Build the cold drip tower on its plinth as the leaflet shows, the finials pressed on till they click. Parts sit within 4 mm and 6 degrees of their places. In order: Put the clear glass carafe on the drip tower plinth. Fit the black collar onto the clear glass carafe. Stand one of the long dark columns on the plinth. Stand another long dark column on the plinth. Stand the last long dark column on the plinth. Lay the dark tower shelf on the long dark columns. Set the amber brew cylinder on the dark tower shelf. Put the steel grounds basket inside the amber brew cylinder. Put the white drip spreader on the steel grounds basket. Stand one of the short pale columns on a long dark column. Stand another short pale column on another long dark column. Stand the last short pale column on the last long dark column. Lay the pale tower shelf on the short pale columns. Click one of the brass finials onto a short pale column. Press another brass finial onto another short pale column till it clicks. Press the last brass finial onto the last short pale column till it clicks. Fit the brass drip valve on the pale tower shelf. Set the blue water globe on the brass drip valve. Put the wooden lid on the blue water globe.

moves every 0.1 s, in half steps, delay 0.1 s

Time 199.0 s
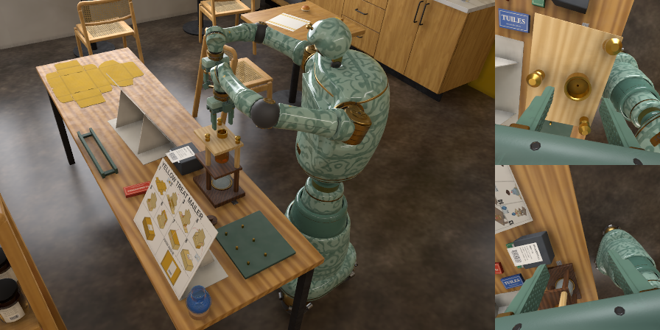C541 R476740663500600500584500554079e523700715 L486740589500600500584500555062e522684526

B515510479
B518512473
B520513470
L502498500 B520512471
B517511475
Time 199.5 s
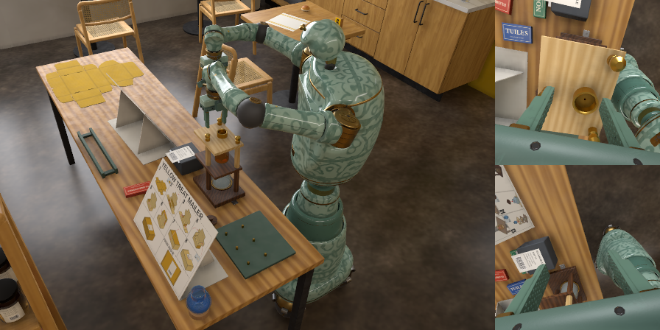C541 R474740667500600500588500547079e525700715 L479741592500600500588500548062e510684527

B512508482
B506504491
hold
hold
L491480482
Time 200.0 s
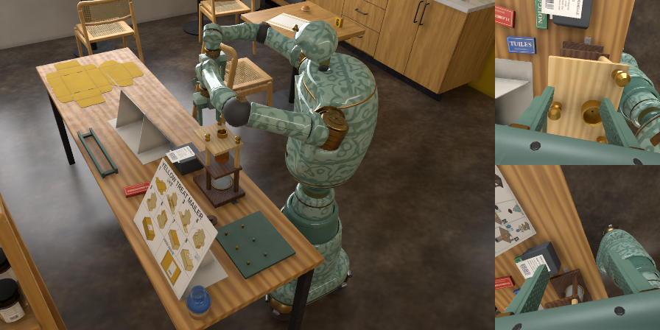C541 R472740670500600500591500542079e527700715 L474740595500600500590500543062e501684528

L478464461
L464460432
L459470408
L456478394
L460488388
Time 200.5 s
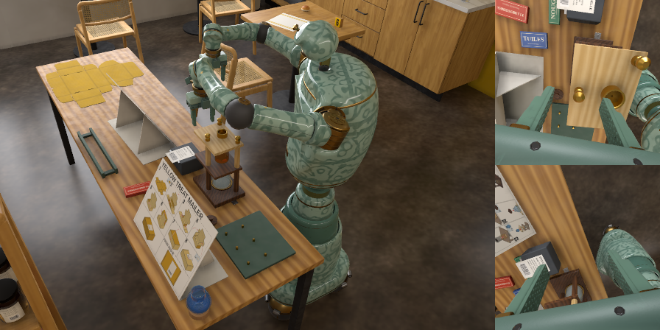C541 R473740670500600500591500542079e527700715 L467733583500600500590500543062e503681519

L464496388498502500500
L470500388498502500503
L474502385
L477506383
L481510383500502500500
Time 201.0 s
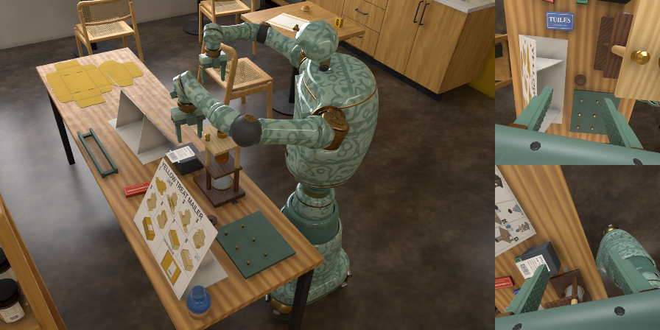C541 R473740670500600500591500542079e527700715 L458732553500600500591500542065e508684501

L486512385500502500503
L492516384
L496520384498500500500
L500520384498502500500
L504522384498502500504
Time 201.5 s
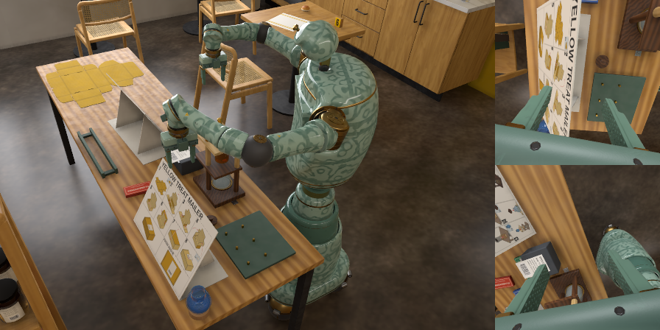C541 R473740670500600500591500542079e527700715 L454736523500600501591500541068e516690485

L508526385
L512530387
L516534389500502500500
L520536391500502498504
L524540392
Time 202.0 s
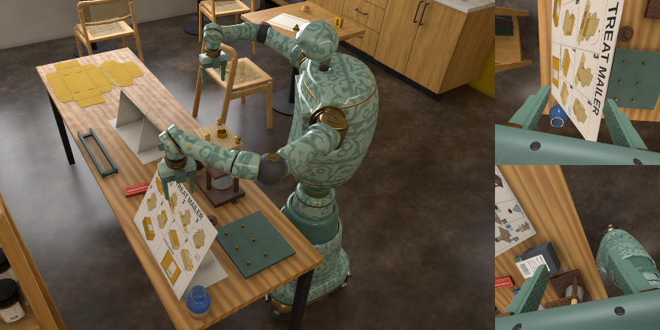C541 R473740670500600500591500542079e527700715 L456743493500600500592500540072e526697474

L526542394498502500500
L530548396
L532552400
L535558404
L537564410500502500500
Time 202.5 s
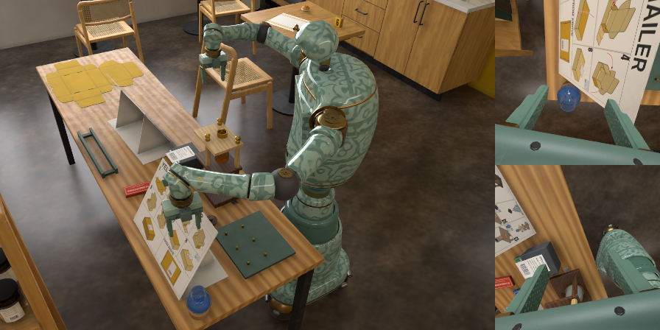C541 R473740670500600500591500542079e527700715 L463756466500600500592500539076e535704467

L539572418
L538580426
L533588438
L527592452e504526502
L518582471
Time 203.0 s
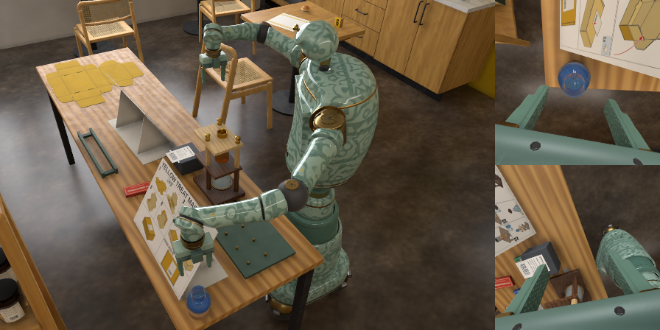C541 R473740670500600500591500542079e527700715 L472776445500600501593500538076e541711464

L511562485
L504534496
hold
hold
hold
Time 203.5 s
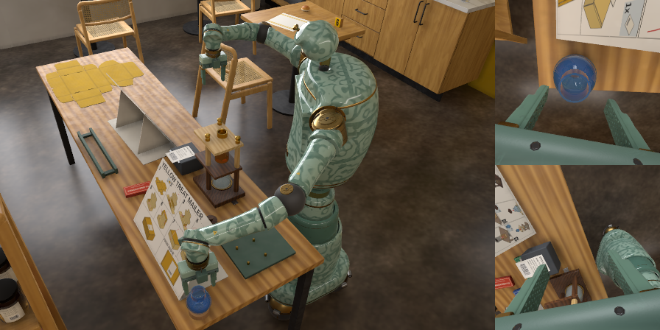C541 R473740670500600500591500542079e527700715 L474789441500600500592500538076e540716465

hold
hold
L500498502
L498498502
hold
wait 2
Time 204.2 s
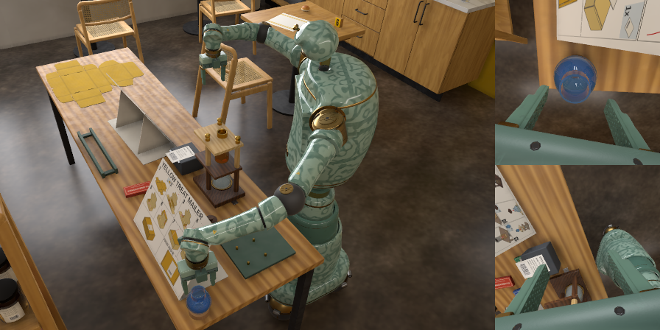C541 R473740670500600500591500542079e527700715 L473789441500600500592500538076e540716465

L498520500
L494542500
L494552500
L498544500
L502526500
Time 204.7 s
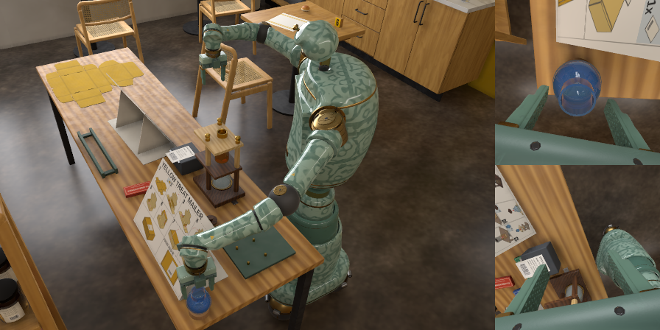C541 R472740670500600500591500542079e527700715 L472798441500600500592500538076e536720468

hold
hold
L500498500500502500466
hold
hold
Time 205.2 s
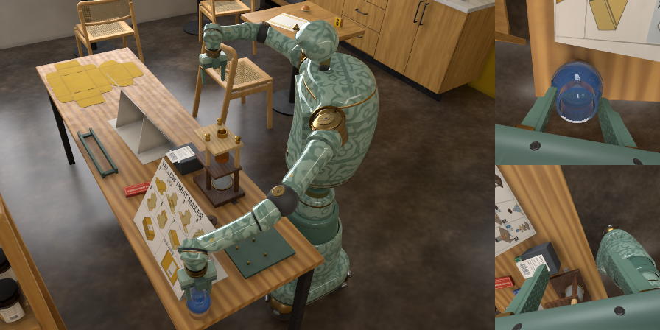C541 R473740670500600500591500542079e527700715 L472800441500600500593500537047e535722469

hold
hold
L500500502500500500494
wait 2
L500472500
L498440502500500500500
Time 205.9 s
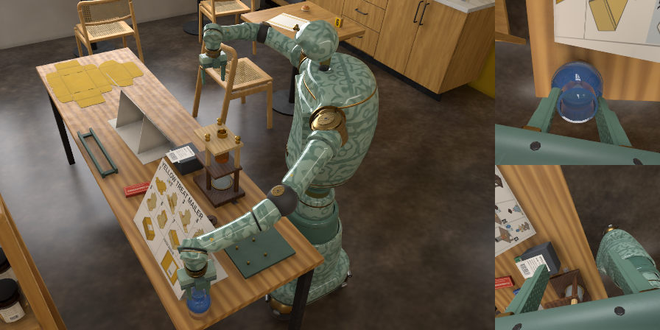C541 R473740670500600500591500542079e527700715 L472799441500600500593500537047e535722469

L496408506
L495392512
L491386519
L487388527e508452492
L482390537500498500500
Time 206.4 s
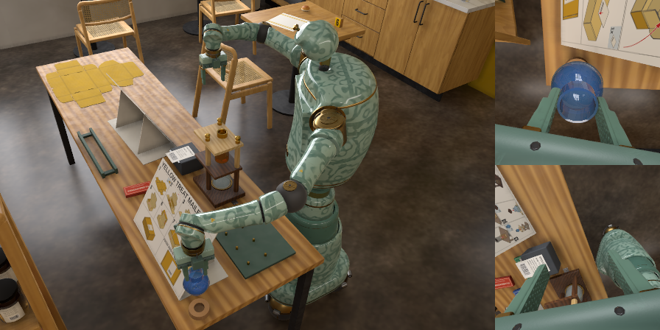C541 R473740670500600500591500542079e527700715 L471774444500600500593500537047e540712465

L481394547
L477400557
L475404563
L476408571
L476414579
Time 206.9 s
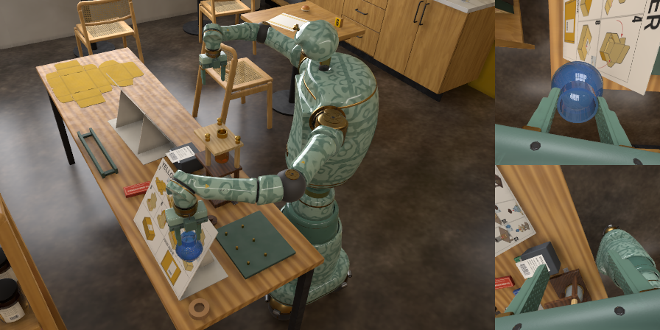C541 R473740670500600500591500542079e527700715 L466748458500600499593500538047e538702465

L477422587
L477428591
L481434595
L483438599
Re500498500 L488444603e472456532
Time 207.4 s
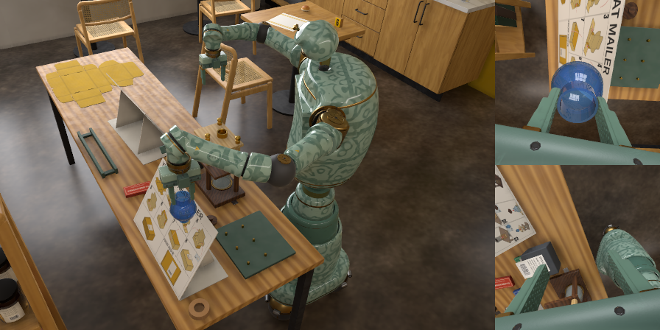C541 R472740670500600500591500542079e527700715 L460729481500600499593500538047e531693471

L492450607
L496456608
L498460610
L502464610
L508468612
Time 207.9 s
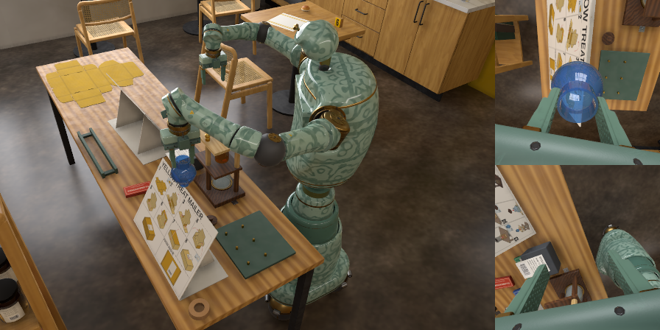C541 R473740670500600500591500542079e527699715 L459718509501600499593500538047e523683480

L512474613502500502500
L516478613
L520482613
L526486613
L530490612
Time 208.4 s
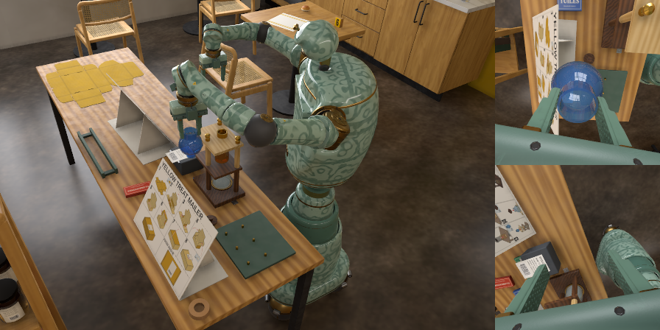C541 R473740670500600500591500542079e527699715 L463712538500600500593500538047e517675491

L534494612
L538498610
L544502608
L548508605
L552514603
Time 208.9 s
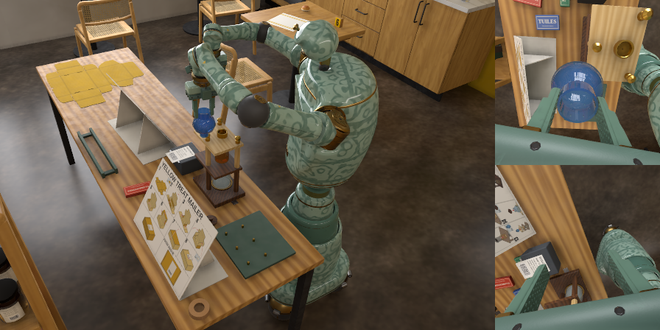C541 R473740670500600500591500542079e527699715 L473712567500600499593500538047e512669506

L555522597
L555528587
L544534566
L530536540
L515524517
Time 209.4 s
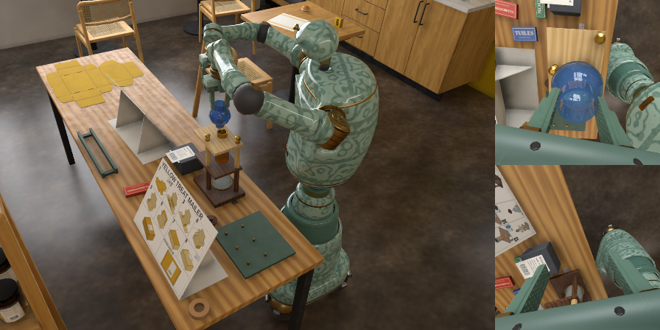C541 R473740670500600500591500542079e527699715 L485719589500600499593500538047e509667520

hold
L502498500
L502498500
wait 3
L502500498
hold
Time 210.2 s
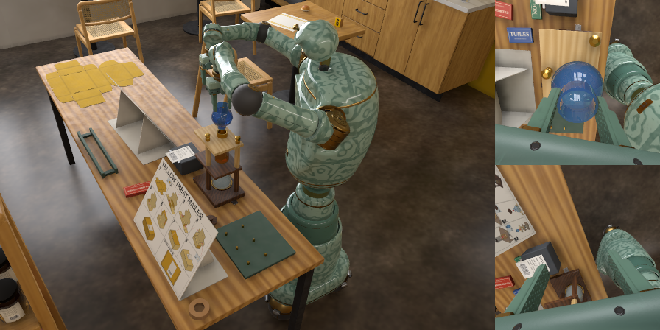C541 R473740670500600500591500542079e527699715 L486722590500600500593500538047e508669521

hold
hold
L500508498
L500516498
L500524498
L500524498
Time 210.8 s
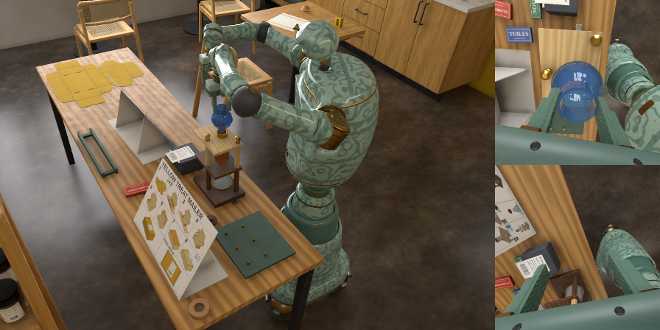C541 R473740670500600500591500542079e527699715 L486724590500600500593500538047e507670520

L502524500
L502522500
L502514500
hold
L502502500
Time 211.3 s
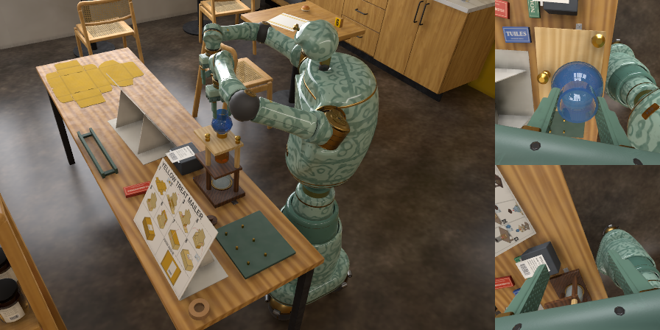C541 R473740670500600500591500542079e527699715 L486729589500600500593500538047e506673520

hold
L500502500500500500523
hold
hold
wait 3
L502476500
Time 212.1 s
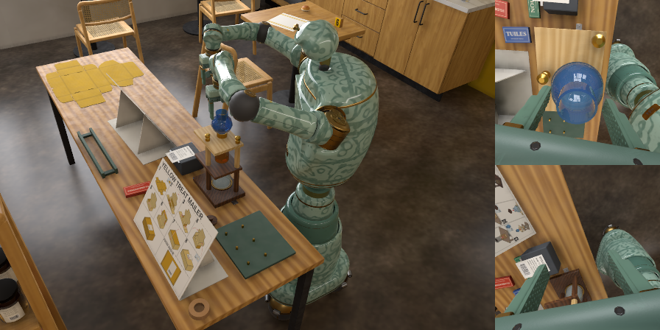C541 R473740670500600500591500542079e527699715 L486730590500600500593500538070e506673520

L504456496
L513454473500502502500
L523470447
L526500420502506500500
L521530407500510498500
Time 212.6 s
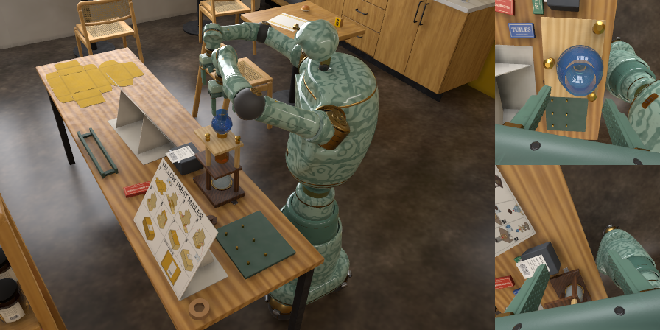C541 R473740670500600500591500542079e527699715 L489722582499600500593501537070e509669515

L511552405500514498500
L501564412498516500495
L492576420498516500500
L486582427498518498495
L480586435500518498500
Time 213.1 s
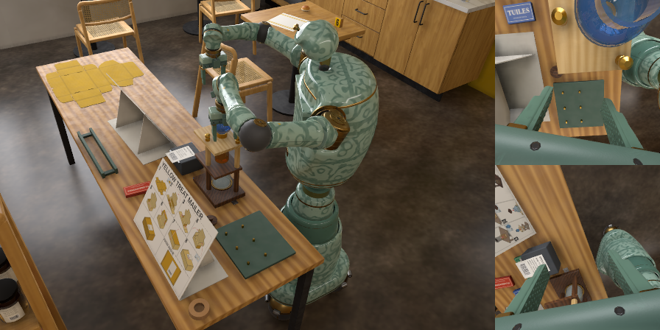C541 R473740670500600500591500542079e527699715 L489737560499600500597500524060e514680493

L477590441500518500496
L475594449500516500500
L473596455498516500496
L474598461498518502500
L474600467500518502500
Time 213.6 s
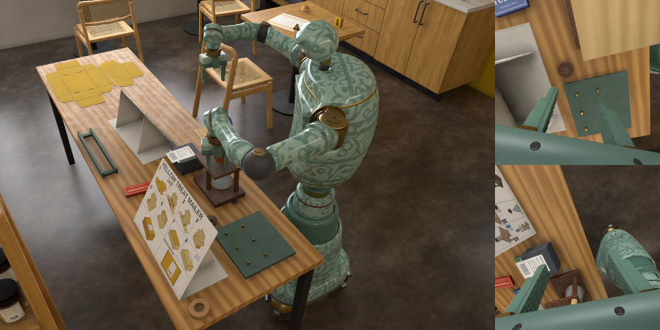C541 R473740670500600500591500542079e527699715 L483762546501600500600499508052e517699483

L476602473500518502500
L479602477500516500500
L481604483500516500500
L483604487500516502497
L487604491500512502500
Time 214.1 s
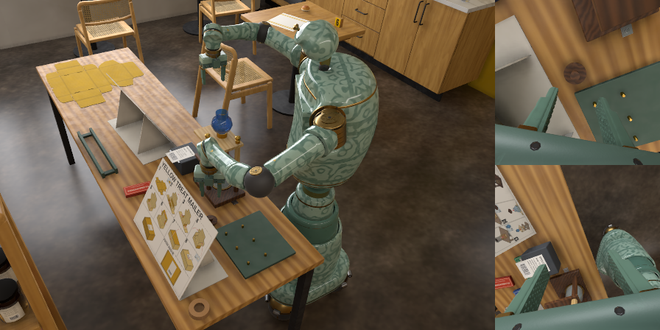C541 R473740670500600500591500542079e527699715 L477789540501600500600499493052e518716483

L492600492500508502500
L496582498500506502500
L498558500
L500530502
hold
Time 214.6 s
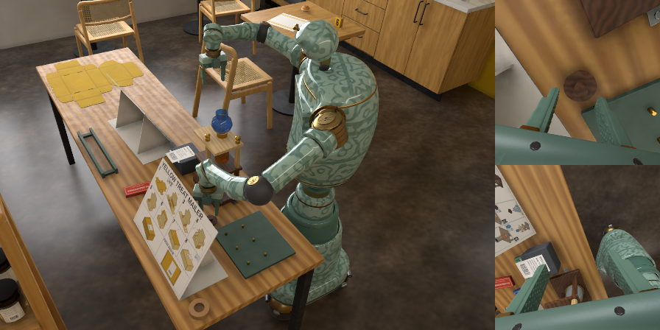C541 R473740670500600500591500542079e527699715 L475810538500600500599500487049e519729487

hold
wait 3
L500498500
L498498502
hold
hold
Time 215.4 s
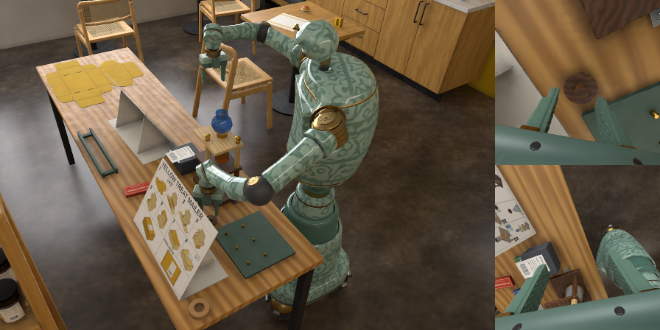C541 R473740670500600500591500542079e527699715 L474810539500600500599500487049e519730487

hold
L506514498
L512530497
L510538497
L504534498
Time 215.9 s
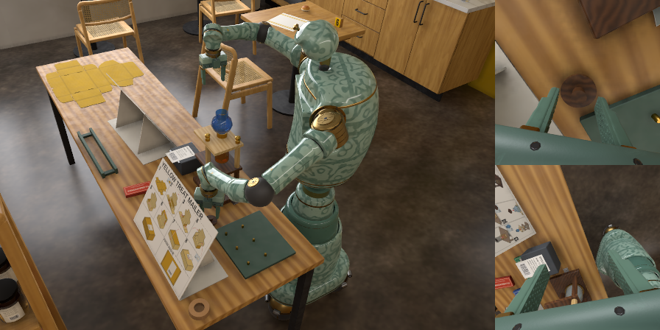C541 R473740670500600500591500542079e527699715 L476814538500600500599500487049e520731488

L502520500
hold
hold
L500498500500500500467
hold
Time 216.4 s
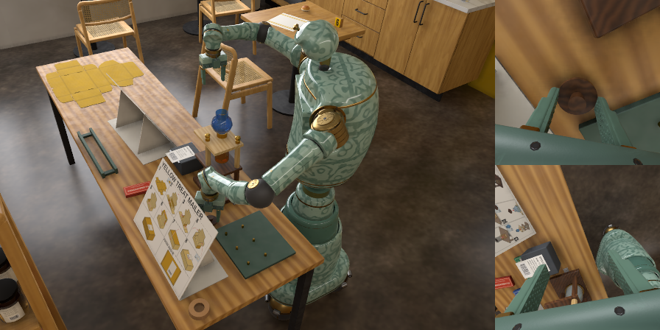C541 R473740670500600500591500542079e527699715 L476818538500600500599500487049e520734489

hold
hold
hold
L502500500500500500494
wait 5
L502500500
hold
hold
L502472500
L500442502
L498410502
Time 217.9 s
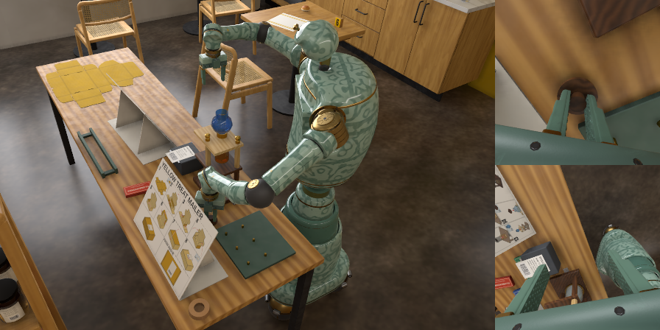C541 R473740670500600500591500542079e527699715 L476817538500600500599500487020e520733488

L500394504
L500384508
L501382512
L501382514
L503382518
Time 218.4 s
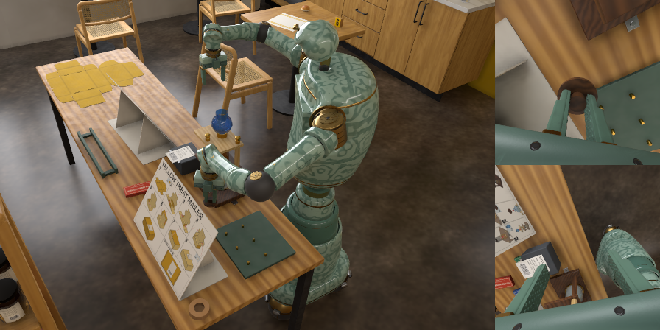C541 R473740670500600500591500542079e527699715 L476790540499600500599501487020e519719483

L503384522
L503384526
L506386532
L506386536
L506388540502500500500
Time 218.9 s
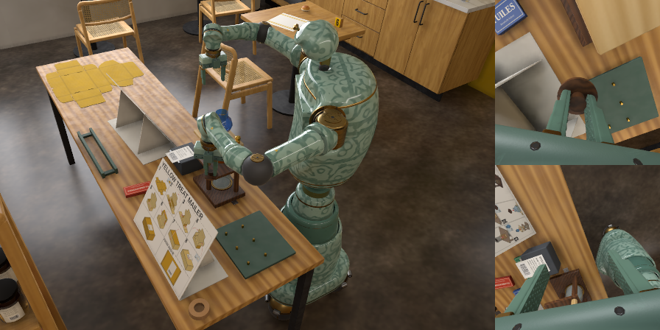C541 R473740670500600500591500542079e527699715 L478760545500600500599500487020e516703484

L506390544
L509394552
L511398557
L512404563
L514408569
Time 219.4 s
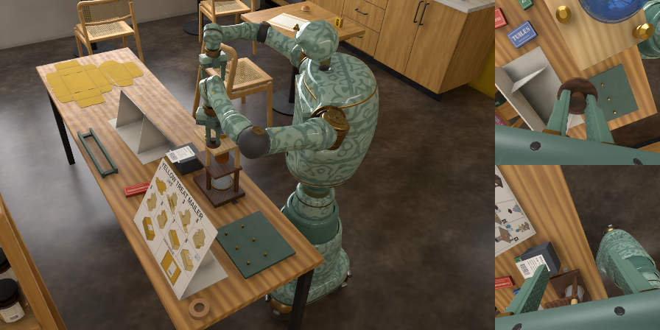C541 R473740670500600500591500542079e527699715 L480732558500600500599500487020e513684493

L514416579
L517426587
L519448595
L519474597
L514506573
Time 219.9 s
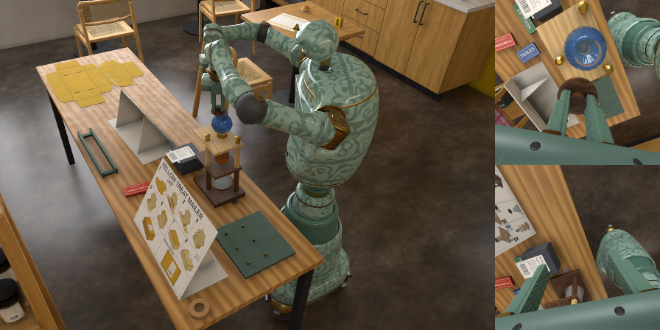C541 R473740670500600500591500542079e527699715 L484712579500600500599500487020e510668512

L510530541
L505528514
hold
hold
hold
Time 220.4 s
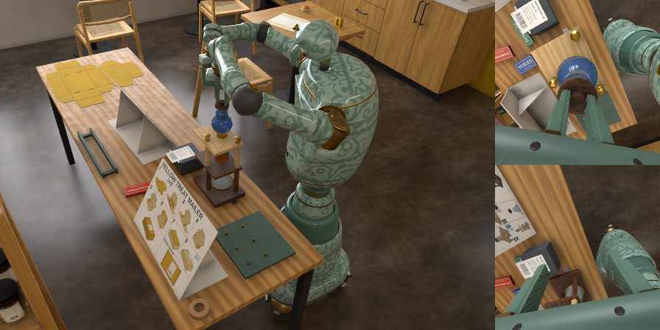C541 R472740670500600500591500542079e527699715 L486716589500600500599500487020e508669520

L500514500
L500530500
L500536500
L502530500
L502518500
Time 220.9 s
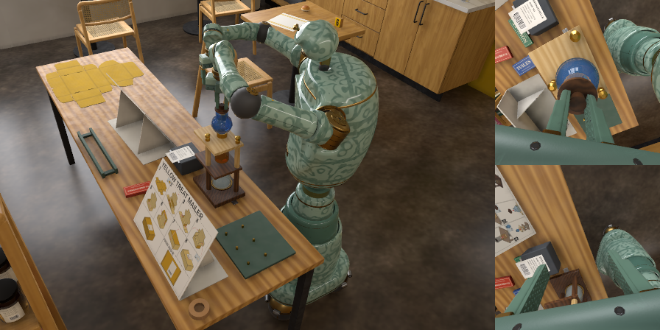C541 R473740670500600500591500542079e527699715 L486721589500600500599500487020e506672520

hold
hold
hold
L500502500500500500524
hold
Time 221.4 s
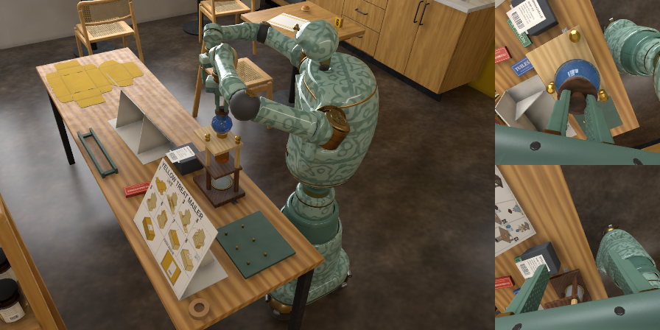C541 R473740670500600500591500542079e527699715 L486723590500600500599500487025e506673520

hold
hold
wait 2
L502474498
L504450492
L518444463
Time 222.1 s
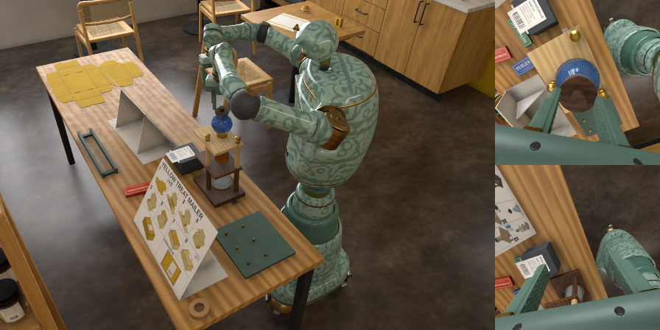C541 R472740670500600500591500542079e527699715 L486720589500600500599500487044e506672520

L532454430
L543472405
L546488395
L548504395
L547516401498500498500
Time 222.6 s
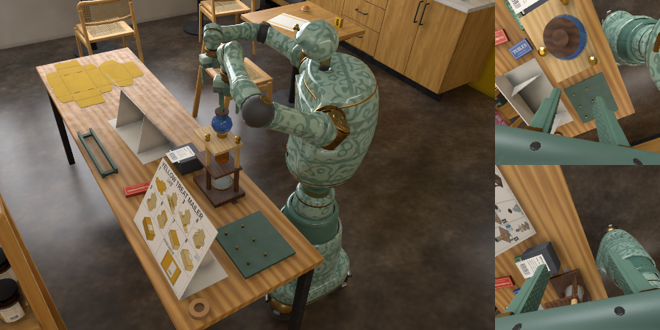C541 R473740670500600500591500542079e527699715 L495712569499600501599501487044e515666503

L538526424
L525530449
L513522475
hold
hold
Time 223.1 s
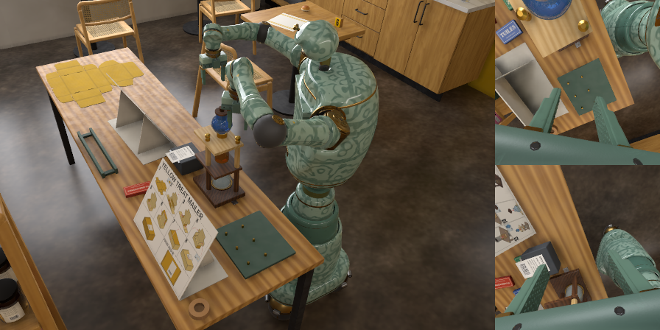C541 R473740670500600500591500542079e527699715 L502718555500600500599500487044e523671486

hold
hold
hold
hold
hold
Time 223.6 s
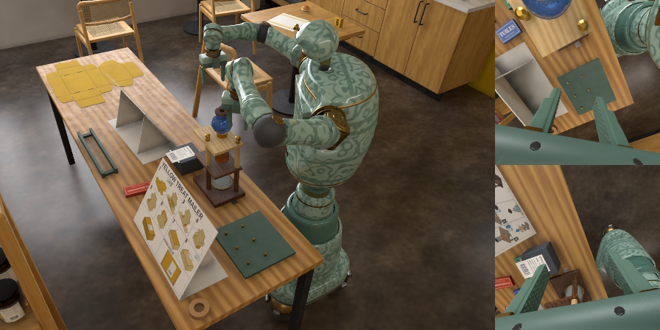C541 R473740670500600500591500542079e527699715 L502718555500600500599500487044e523671486

hold
hold
hold
hold
hold
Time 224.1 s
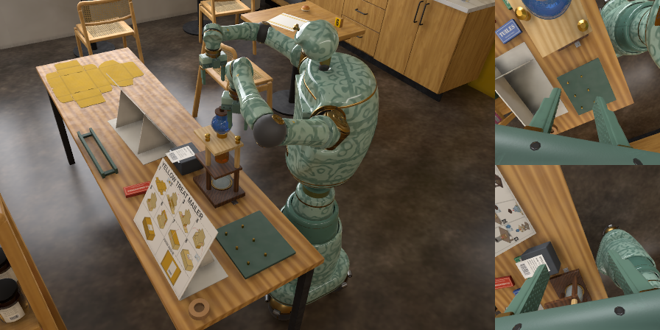C541 R473740670500600500591500542079e527699715 L502718555500600500599500487044e523671486

done
